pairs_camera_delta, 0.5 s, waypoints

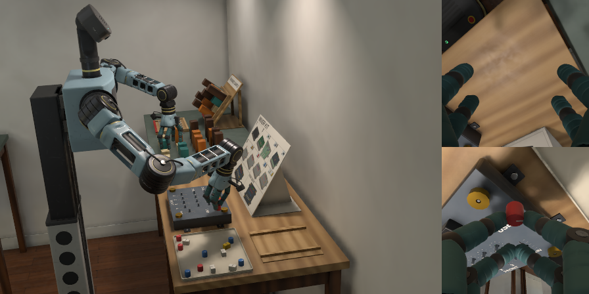R -24 196 1842, -25 83 49, -53 31 -79, 12, tips 18 -14 130, 19 14 131, -19 6 128, -19 -6 128. L -218 -20 2278, 5 94 34, 44 -32 84, 80, tips 19 48 131, 19 -48 131, -19 -47 131, -19 47 131. Base. Camera 902, -4 -94 -34

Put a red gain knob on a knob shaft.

R: position x=-26 y=-26 z=+74 rotation rx=-2.6 ry=-55.9 rz=-20.2 grip=-12 thumb thumb_x=+0 thumb_y=+10 thumb_z=-3 index index_x=+0 index_y=-16 index_z=-7 middle middle_x=+0 middle_y=-6 middle_z=-3 ring ring_x=+0 ring_y=+6 ring_z=-3 | L: position x=+0 y=+0 z=+0 grip=+1 thumb thumb_x=+0 thumb_y=+0 thumb_z=+0 index index_x=+0 index_y=+0 index_z=+0 middle middle_x=+0 middle_y=+0 middle_z=+0 ring ring_x=+0 ring_y=+0 ring_z=+0 | base forward=+0 left=+0 turn_left=+0.0
